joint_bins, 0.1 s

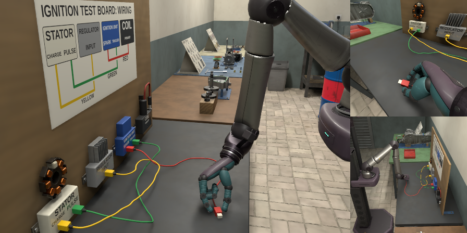R joints -22 59 -11 119 -49 -54 61, 433 228 16, -21 55 -81, 94 35 0, 12, tips 15 27 124, 16 67 125, 6 43 74, -10 41 66, -22 39 59. Torso joints 703. Base. Camera 384 954 515, 21 -92 -32, -98 -22 0

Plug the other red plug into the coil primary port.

128 128 128 128 128 128 128 12 129 133 127 129 124 127 128 128 126 128 128 127 128 128 127 128 128 128 128
